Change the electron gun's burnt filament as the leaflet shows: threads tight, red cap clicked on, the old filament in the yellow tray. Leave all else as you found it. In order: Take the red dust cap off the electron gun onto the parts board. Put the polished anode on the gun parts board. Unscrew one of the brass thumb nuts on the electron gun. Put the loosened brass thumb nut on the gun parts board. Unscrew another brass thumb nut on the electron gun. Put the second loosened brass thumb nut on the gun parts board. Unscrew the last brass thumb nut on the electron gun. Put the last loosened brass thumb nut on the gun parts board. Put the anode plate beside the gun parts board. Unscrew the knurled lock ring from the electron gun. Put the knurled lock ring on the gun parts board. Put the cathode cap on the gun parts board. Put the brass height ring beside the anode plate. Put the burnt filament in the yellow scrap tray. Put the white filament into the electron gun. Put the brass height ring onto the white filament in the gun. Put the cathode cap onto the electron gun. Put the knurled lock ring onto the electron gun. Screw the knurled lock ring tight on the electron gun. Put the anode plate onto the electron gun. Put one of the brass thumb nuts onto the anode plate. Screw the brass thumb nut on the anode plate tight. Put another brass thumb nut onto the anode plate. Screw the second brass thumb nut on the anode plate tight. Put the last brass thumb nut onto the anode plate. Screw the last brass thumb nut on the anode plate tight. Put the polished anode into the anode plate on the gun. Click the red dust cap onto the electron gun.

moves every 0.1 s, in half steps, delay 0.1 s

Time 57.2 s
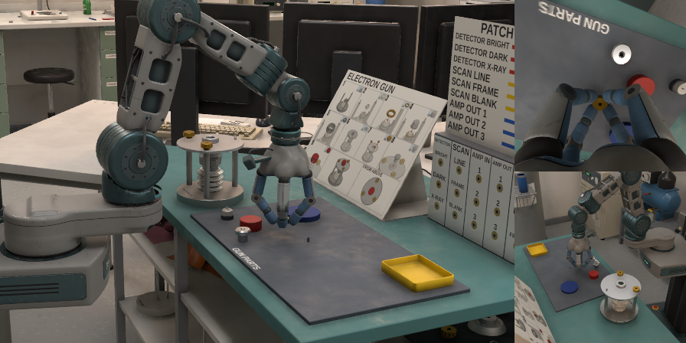C517 R513649641499600500507500600020t500480656i519500656m500520657r480500657e458543617

R500518502i486499493m498484492r516499492
Rt500507497i488499494m498486493r514499493
R500500500t500505498i491499496m498489495r511499495
Ri491499496m498489495r511499495
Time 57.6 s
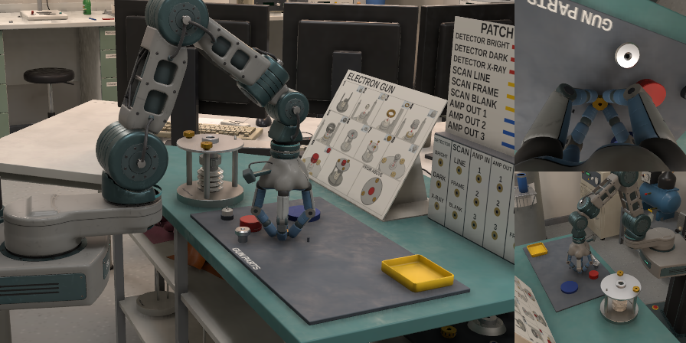C517 R512654641500600500507500600020t500480656i519500656m500520657r480500657e461544619

Ri491499496m498489495r511499495
Ri491499496m498489495r511499495
R500500500t500503499i495500498m499494498r506500498
Rt500501500i499500500m500499500r500500499
Rt500498500i502500500m500502500r498500500
Rt500496500i504500500m500504500r496500500
Rt500494500i506500500m500506500r494500500
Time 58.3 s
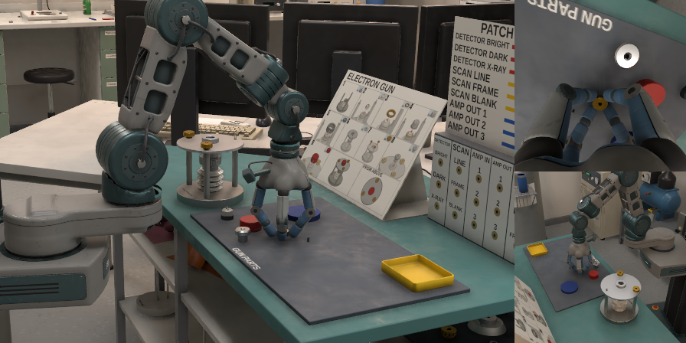C517 R512654641500600500507500600024t500478657i521500657m500521657r478500657e461544619

Rt500494500i506500500m500506500
hold
R500498500
R500484500
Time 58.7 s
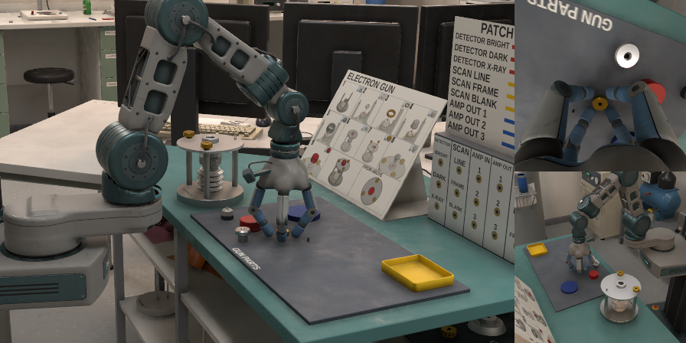C517 R512654641500600500507500600036t500472657i527500657m500527657r473500657e461544619

R500468500
R497448504
R492432511500506500500
R476424537500540500500
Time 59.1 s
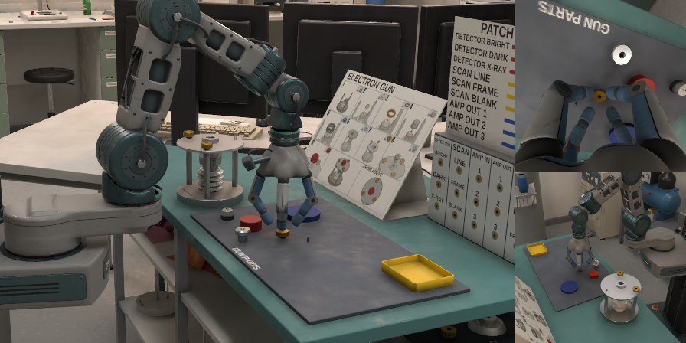C517 R512646642500600500507500600037t500472657i528500657m500528657r472500657e457543617

R457424562500578500500
R444426582500596500500
R439426587500600502500
R439428589500602502500
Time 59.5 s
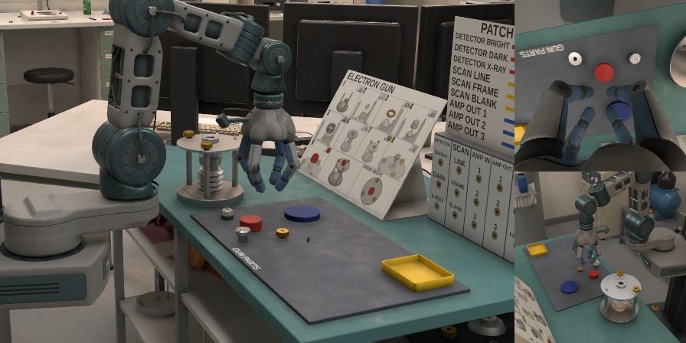C517 R503630655501600500558499582037t500472657i528500657m500528657r472500657e445541620

R438432593500602502500
R433444598500602500500
R431460600500600500500
R428478604502600502500
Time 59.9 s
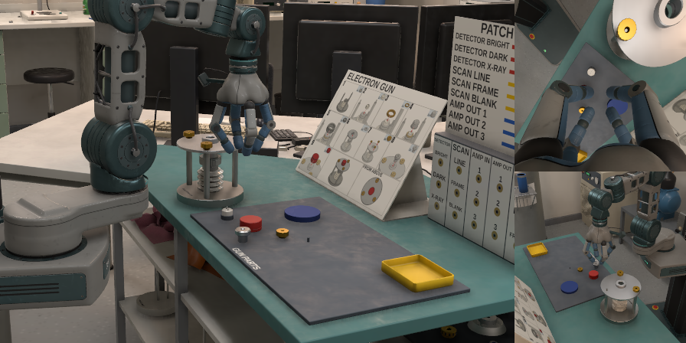C517 R489617674501600500598499521037t500472657i528500657m500528657r472500657e435540628

R428492608502600502500
R426498607500600500500
R426500607500600500500
R431500600502602500500
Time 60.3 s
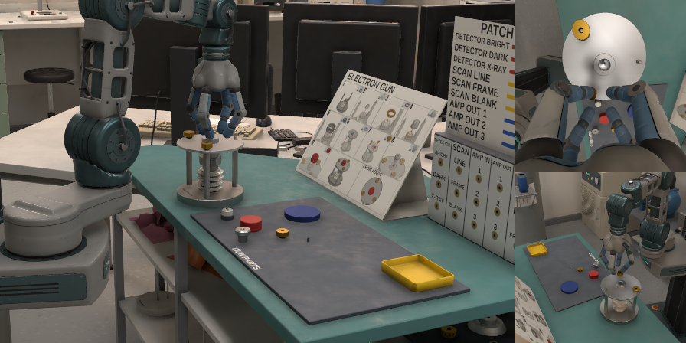C517 R474615697500600499587500451037t500472657i528500657m500528657r472500657e428541641

R436500591502602500500
R447500578500600498500
R457500562500592498500
R476500535502560500500
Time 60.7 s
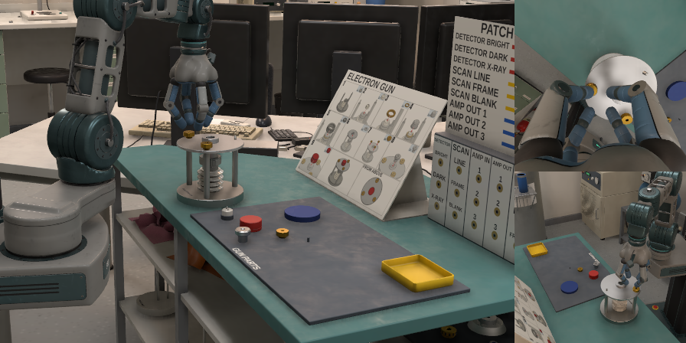C517 R461615715500600499532499405037t500472657i528500657m500528657r472500657e423543654

R492500511502524500500
hold
R500500498
hold
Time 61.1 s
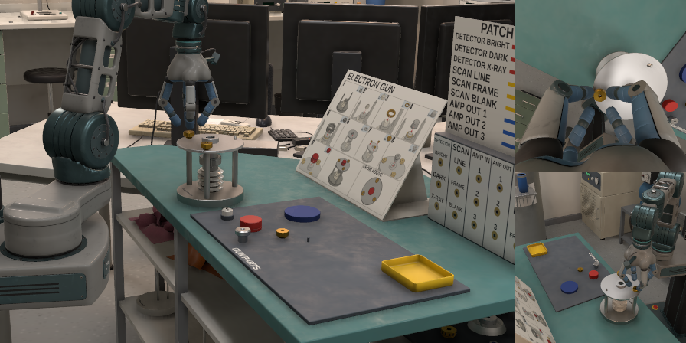C517 R459615718500600500514500401037t500472657i528500657m500528657r472500657e422544657

hold
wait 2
R502500498
hold
hold
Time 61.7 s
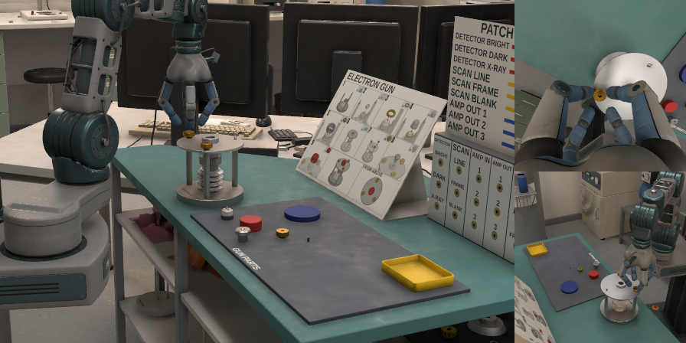C517 R459615718500600500514500401037t500472657i528500657m500528657r472500657e422543656

hold
R498520500
R498536500
R500534500
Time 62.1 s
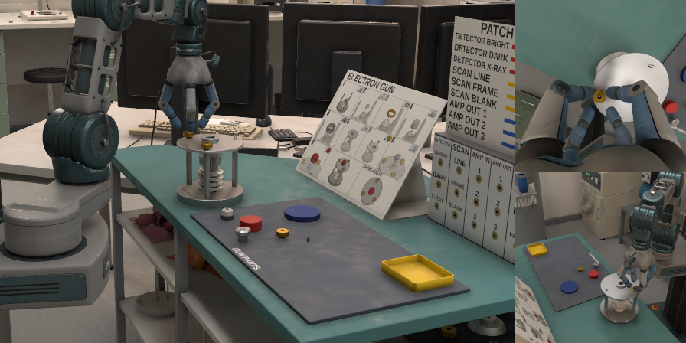C517 R459618718500600500514500401037t500472657i528500657m500528657r472500657e422543657

R500520500
R500510498
hold
hold
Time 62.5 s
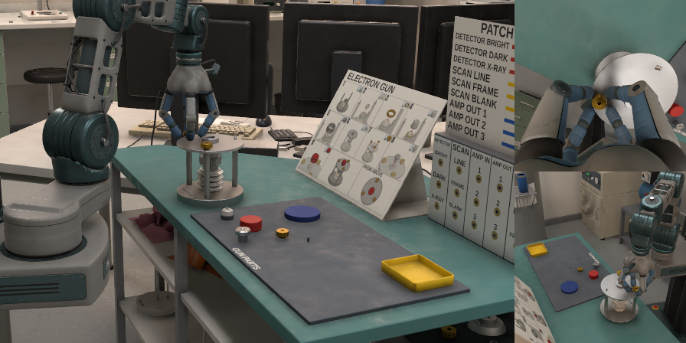C517 R459622718500600500514500401037t500472657i528500657m500528657r472500657e422544657

R500498500
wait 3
R500500502
hold
hold
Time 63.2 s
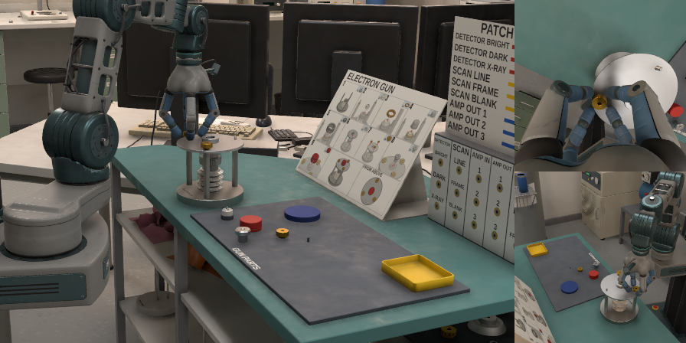C517 R459622718500600500514500401037t500472657i528500657m500528657r472500657e422544657

hold
Rt500504500i495500500m500495500r505500500
R500500500500498500500t500511500i489500500m500489500r511500500
R500500500500494500500m500489500
R500500498500488500500t500501500i498500499m500498499r502500499
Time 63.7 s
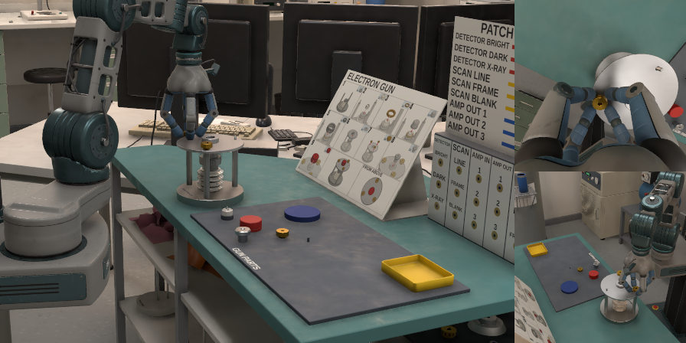C517 R459622718500600500515500401025t500478657i522500657m500522657r478500657e422544657

R500500498500476500500t500502498i494500497m500493496r507500496
R500500498500462500500t500507496i488500493m500487493r513500493
R500498500500432500500t500507497i489500495m500489495r511500495
R500498500500402500500t500506497
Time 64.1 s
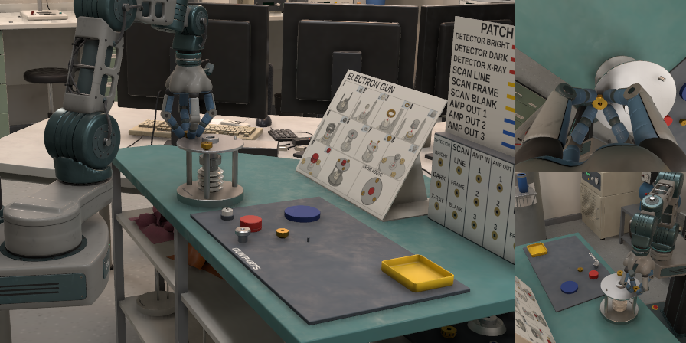C517 R459622718500600500537500407021t500479656i520500656m500519656r480500656e422544657

R500498500500388500500t500507496i488500494m500489494r512500494
R500498500500386500500t500508496i487500493m500487493r514500493
R500498500500386500500i485500492m500485492r516500492
R500496498500386502500t500509496
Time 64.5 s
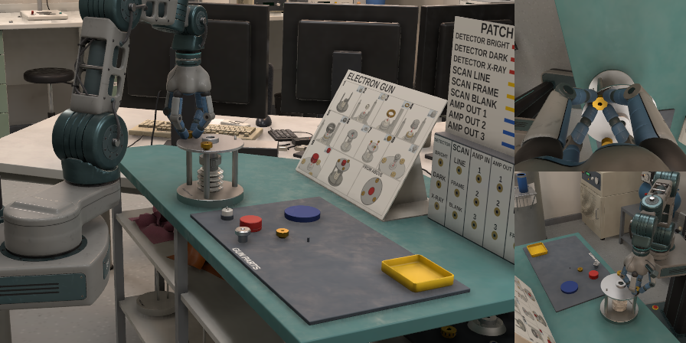C517 R459622718501600500592499462020t500480656i519500656m500519656r480500656e425543655

R500496498500386502500m500486493
R500498498500386500500
R500496498500386500500
R500496498500386502500
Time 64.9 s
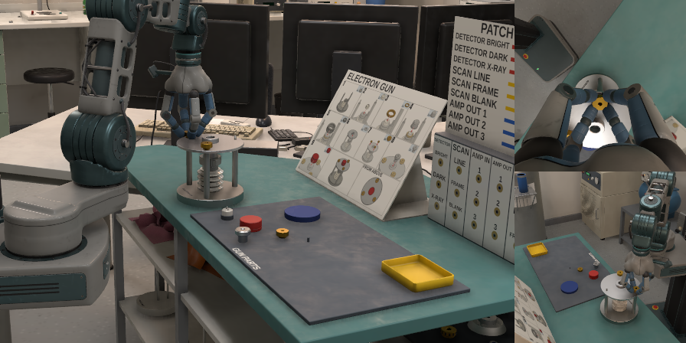C517 R459622718501600500590499543020t500480656i519500656m500519656r480500656e429543654

R500498498500386502500
R500496498500386500500
R500496498500386500500e507502495
R500498498500386500500
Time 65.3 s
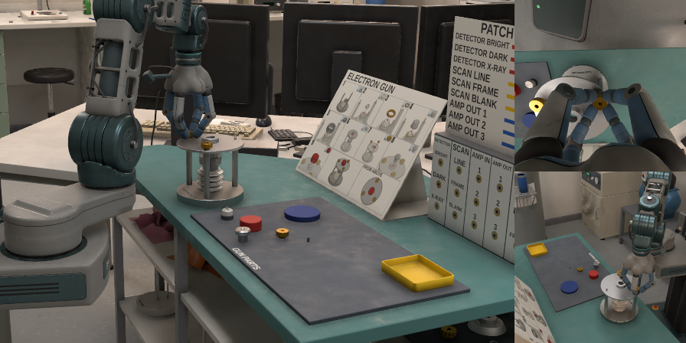C517 R459622718500600500529500596020t500480656i519500656m500519656r480500656e432544652

R500496498500386500500
R500496498500386500500
R500498498500386500500
R500498498500386500500
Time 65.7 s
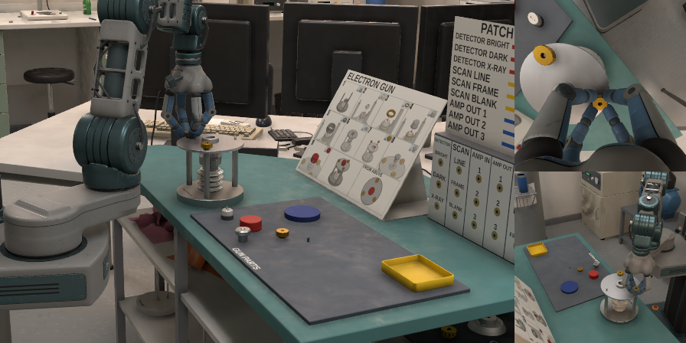C517 R459622718500600500448500586020t500480656i519500656m500519656r480500656e435544651

R500496498500386500500
R500496498500386500500
R502498498500386500500
R502498498500386500500
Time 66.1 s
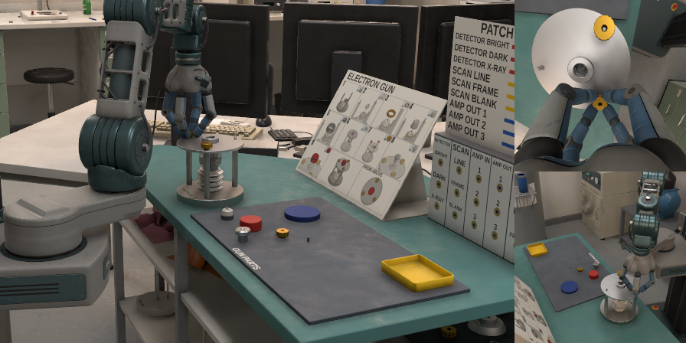C517 R459622718500600500402500519020t500480656i519500656m500519656r480500656e437545650

R502496498500386500500
R502496498500394500500
R500498498500432500500
Rt500508496i485499492r515499492
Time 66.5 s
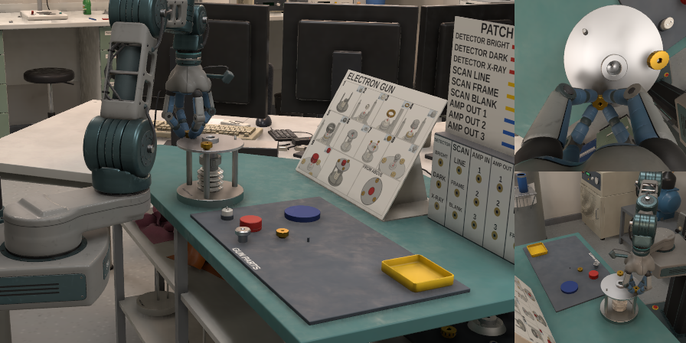C517 R459622718500600499417500445020t500480656i519500656m500519656r480500656e440546649

Ri485499492r515499492
Ri485499492r515499492
Rt500505498i491499496m500491496r510499495
Rt500502499i495499498m500496498r505499498
Rt500501500i499500500m500499500r501500500
R502498500500512500500t500498500i502500500m500502500r498500500
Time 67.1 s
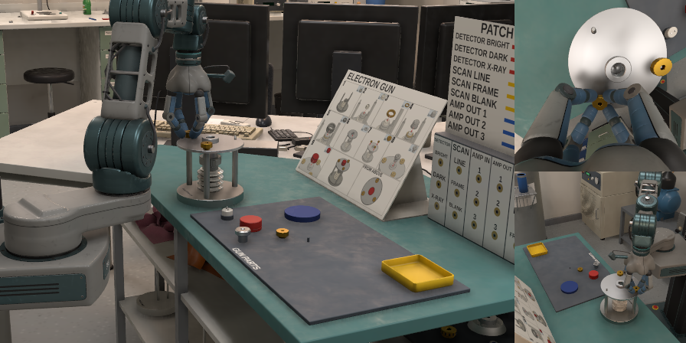C517 R459622718500600500419500441021t500479656i520500656m500520656r480500657e440546649

R502498500500532500500t500496500i504500500m500504500r496500500
R500498500500560500500
R498500500500590500500t500498500
R498500500500608500500t500498500i503500500m500503500r497500500
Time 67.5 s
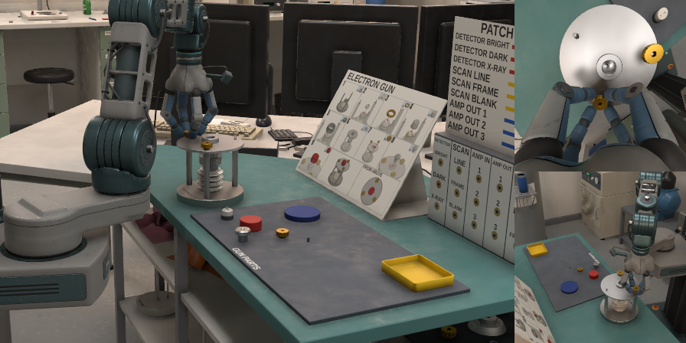C517 R459621718500600500405500470029t500476656i523500656m500523657r476500657e440546649

R500500500500612500500t500498501i503500501m500503501
R500500500500614500500t500497501i503500501m500503501r497500501
R500500500500614500500i503500501m500503501
R500500500500614500500
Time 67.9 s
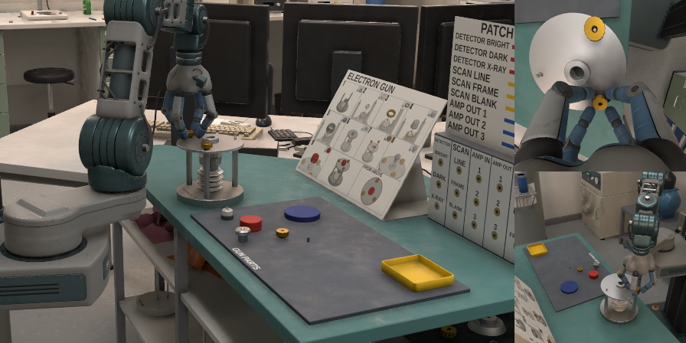C517 R459621718500600500413500549034t500473657i526500657m500526657r473500657e438545650

R500500498500614500500r499500500
R500498500500614500500
R500498500498614500500e480496511
R500500500498614500500
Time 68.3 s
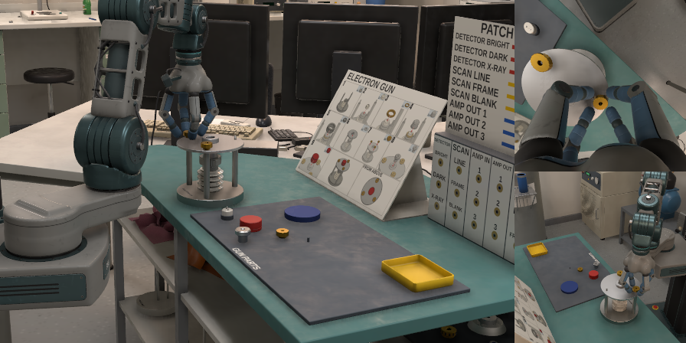C517 R459621718500600500478500598036t500473657i527500657m500528658r472500657e435544651

R500500500500614500500
R500500500500614500500
R500500500500614500500
R500500500500614500500
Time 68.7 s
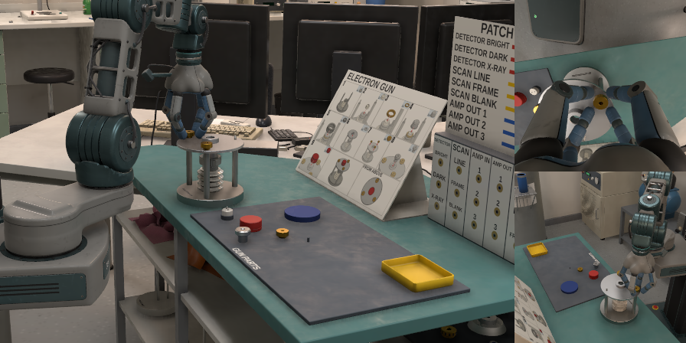C517 R459621718500600500558500582036t500473657i528500658m500528658r472500657e431544653

R500500498500614500500
R500500498500614500500
R500500500500612500500
R500500500500612498500
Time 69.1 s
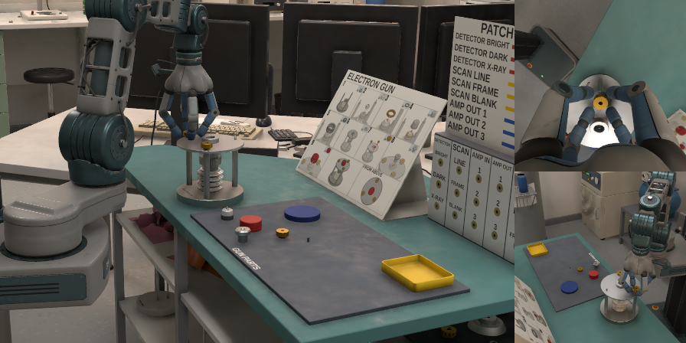C517 R459621718500600500599500512036t500473657i528500658m500528658r472500657e428543654

R500498500500614498500
R498498500500614500500
R500500500500614500500
R500500500500614500500
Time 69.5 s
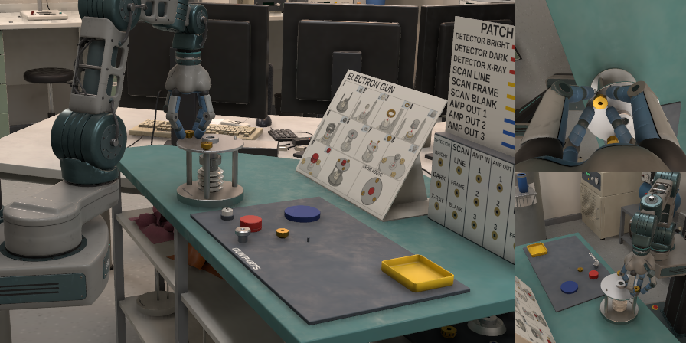C517 R459621718500600500576500435036t500473657i528500658m500528658r472500657e425543656

R500500500500614500500
R500500500500588500500
R500500500500544498500
R500498500500512498500
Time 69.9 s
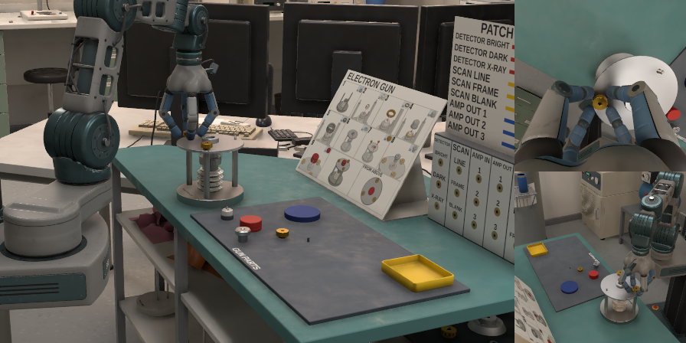C517 R459622718500600500516500401036t500473657i528500658m500528658r472500657e423544657

hold
hold
Rt500505500i494500500m500494500r506500500
R500500500500498500500t500511500i488500500m500488500r512500500
R500500498500494500500t500501500i497500499m500497499r502500499
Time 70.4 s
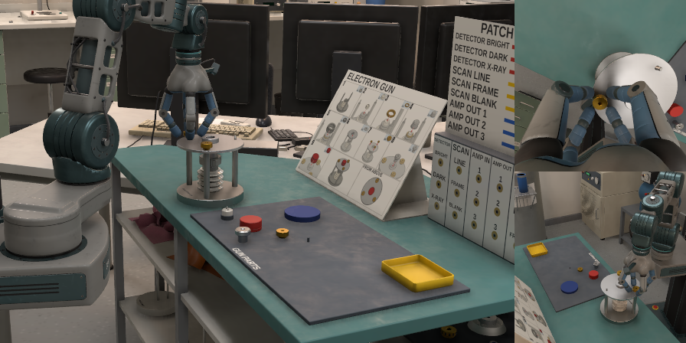C517 R459621718500600500514500401035t500473657i527500658m500527658r473500657e422544657

R500500498500488500500t500505498i491500496m500491496r509500496
R500500498500476500500t500508495i486500492m500486492r514500492
R500500500500460500500t500512494i483500491m500482491r518500491
R500498500500430500500t500511495m500485493r516500493
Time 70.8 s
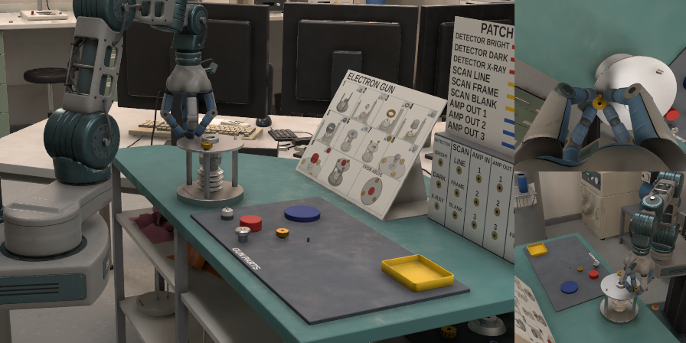C517 R459622718500600500523500403022t500478657i520500656m500520656r479500656e422544657

R500498500500404500500i485500493
R500498500500390500500
R500498500500386502500
R500498500500386502500
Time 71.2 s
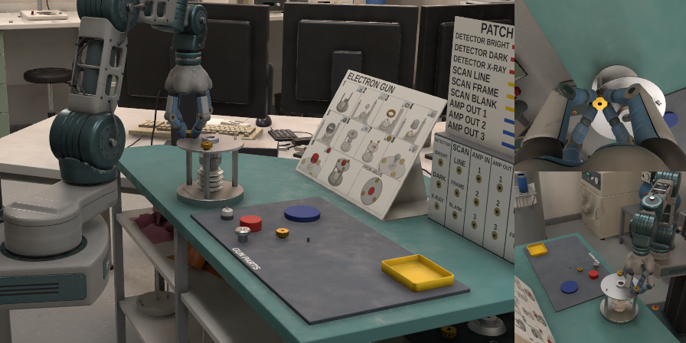C517 R459622718501600500576500435021t500479656i520500656m500519656r480500656e425543656

R500498498500386500500
R500498498500386500500e509500493
R500498498500386500500
R500498498500386502500
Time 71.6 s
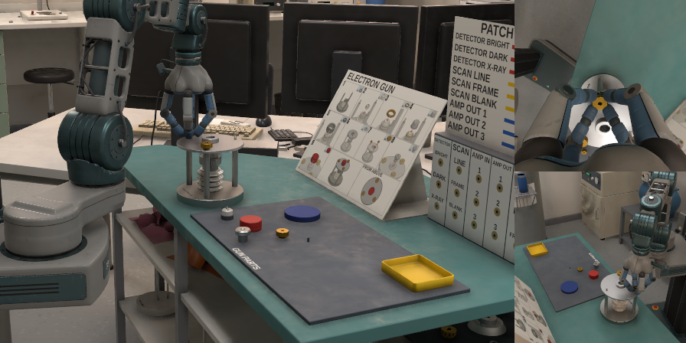C517 R459621718500600500599500513021t500479656i520500656m500519656r480500656e428543654

R500498498500386502500
R500498498500386500500
R500498498500386500500
R500498498500386500500
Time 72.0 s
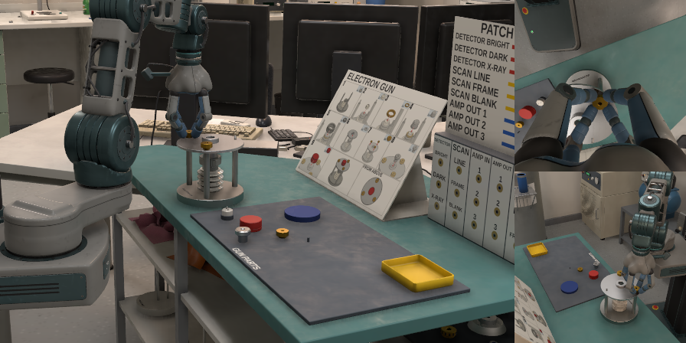C517 R459621718500600500557500582021t500480656i520500656m500519656r480500656e431544653

R500498498500386500500
R500498498500386500500
R500498498500386500500
R500498498500386500500
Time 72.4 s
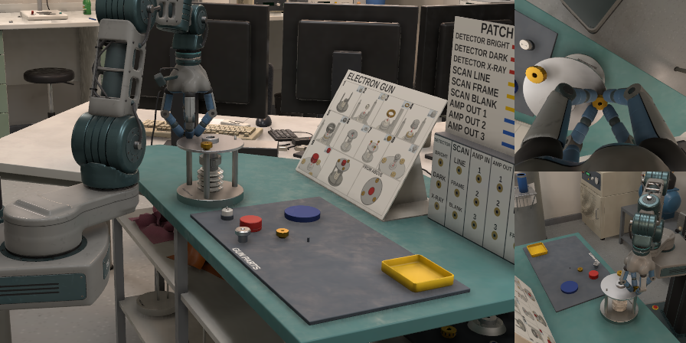C517 R459621718500600500477500597021t500480656i520500656m500519656r480500656e434544651

R500498498500386500500
R502498498500386500500
R502498498500386500500
R502498498500386500500
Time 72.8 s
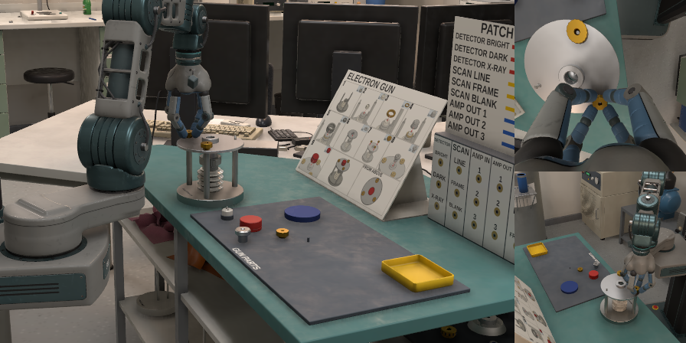C517 R459621718500600500413500548021t500480656i520500656m500519656r480500656e437545650

R502498498500386500500t500509496m500484492r515499492
R500498500500386500500
R500498500500394500500
R502498500500432498500
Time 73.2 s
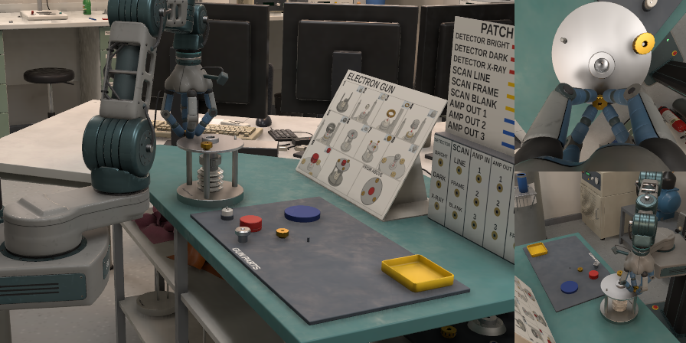C517 R459621718500600500405499468021t500480656i520500656m500519656r480500656e440546649

hold
R502498500502496500500
hold
hold
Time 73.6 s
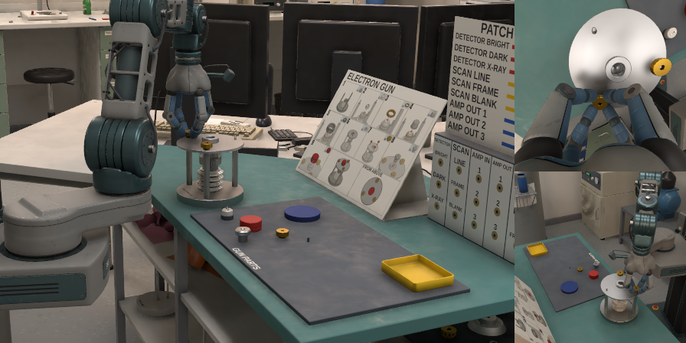C517 R459621718500600500420500441021t500480656i520500656m500519656r480500656e440546649

hold
R502498500500502500500t500505498i492500496m500492496r508500496
R500498500500506500500t500501500i499500500m500499500r499500500
R500498500500524500500t500498500i502500500m500502500r498500500
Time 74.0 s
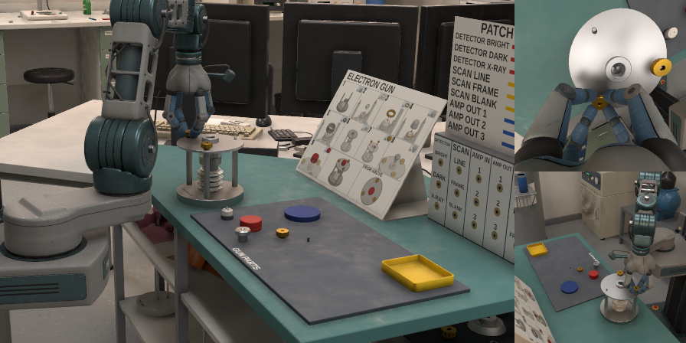C517 R459621718500600500419500441021t500479656i520500656m500520656r479500656e440546649

R500500500500546500500t500496500i504500500m500504500r496500500
R500500500500576500500
R500500500500600500500t500497500i503500500
R500500500500612500500t500499500i503500500m500503500r498500500
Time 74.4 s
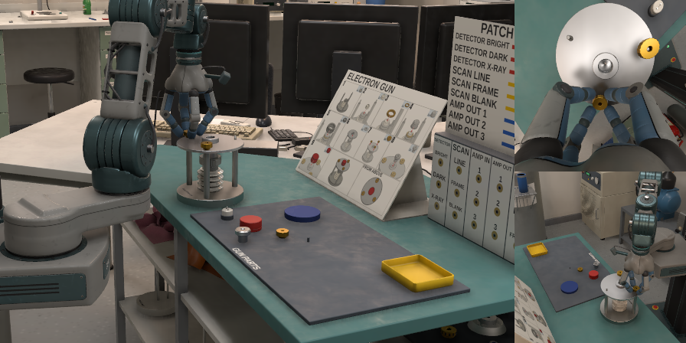C517 R459621718500600500402500479029t500475656i524500657m500523657r476500657e440545649

R500500500500614500500t500498500i503500500m500503500r498500500e483494507
R500500500498614500500t500498501m500503501r497500501
R498500500498614500500i502500501m500502501
R500500498500614500500m500502501
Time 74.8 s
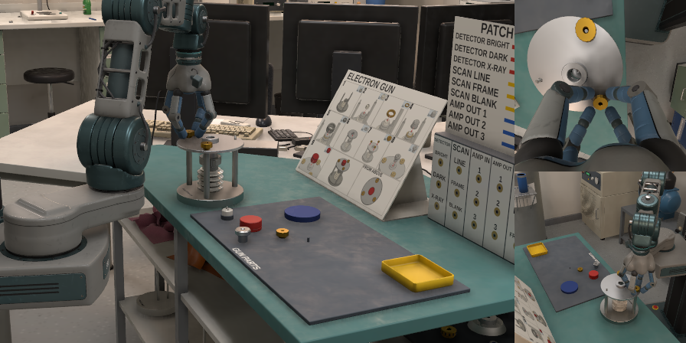C517 R459621718500600500419500558034t500473657i526500657m500526657r473500657e437544650

R502498498500614500500t500499500
R500498500500614500500
R498500502500614500500
R500500500500614500500
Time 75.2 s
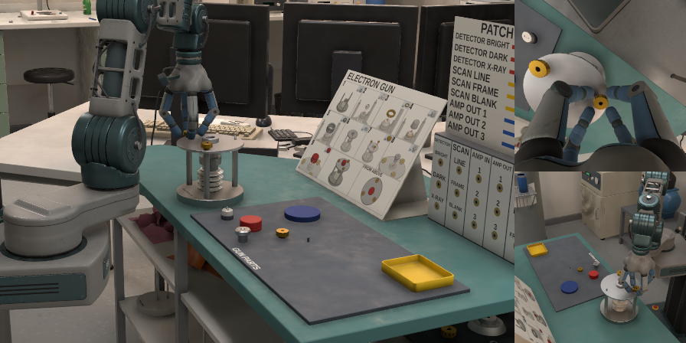C517 R459621718500600500489500599037t500472657i528500658m500528658r473500657e434544651

R500500498500614500500
R500500500500614500500
R500500500500614500500
R500500500500614500500
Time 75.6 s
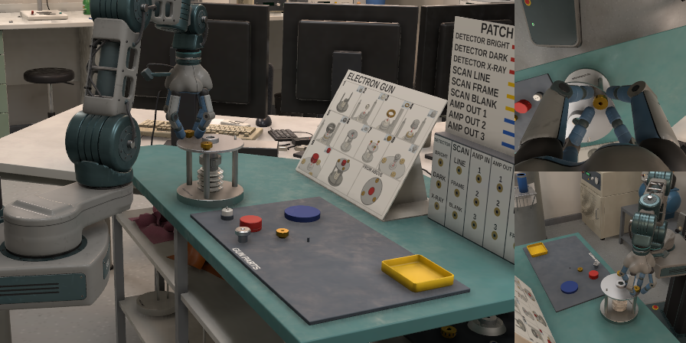C517 R459621718500600500566500575037t500472657i528500658m500528658r473500657e431543652

R500500500500612500500
R500500500500612500500
R500500498500614500500
R500500498500614500500
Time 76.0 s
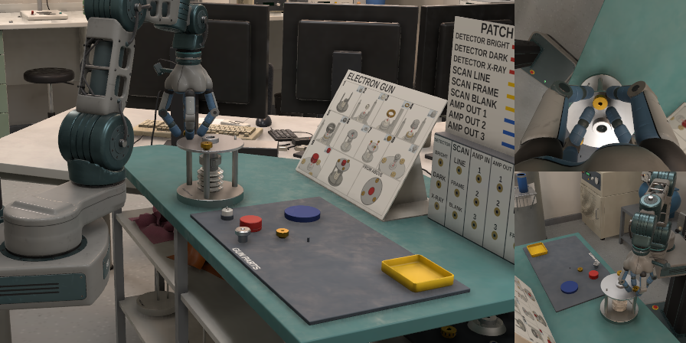C517 R459621718500600500600500502037t500472657i528500658m500528658r473500657e428543654

R500498500500614500500
R500498500500614500500
R500500500500614500500
R500500500500614498500
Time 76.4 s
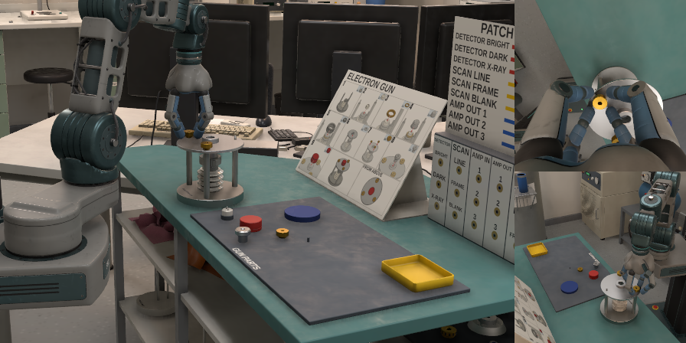C517 R459621718500600500569500427037t500472657i528500658m500528658r473500657e425543656

R500500500500606498500
R500500500500568500500
hold
hold
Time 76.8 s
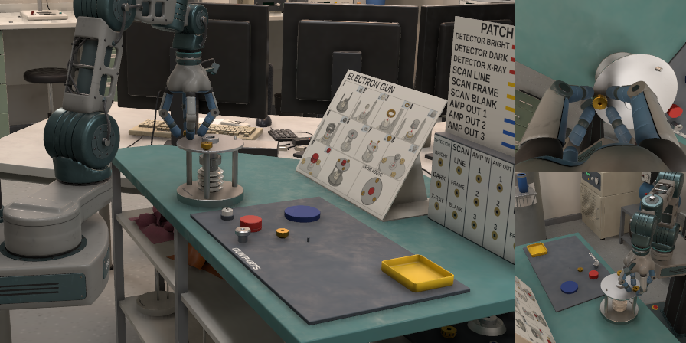C517 R459621718500600500514500401037t500472657i528500658m500528658r473500657e422544657

hold
Rt500505500i494500500m500494500r506500500
R500498500500498500500t500511500i488500500m500488500r512500500
R500500500500494500500t500511500m500489500r511500500
R500500500500488500500t500503499i494500498m500494498r506500498
